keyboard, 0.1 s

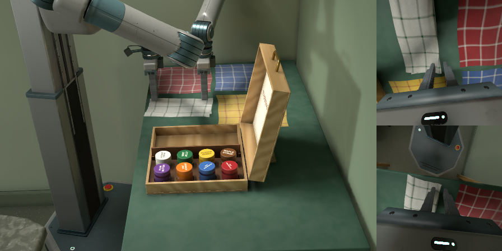R -181 923 1730, 0 100 0, 1 0 100, 27. L 14 922 1718, 0 100 0, 1 0 100, 27. Base. Camera 1751, -3 52 85, 100 5 0

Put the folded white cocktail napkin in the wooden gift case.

R> f3 s1 L> f3 s1
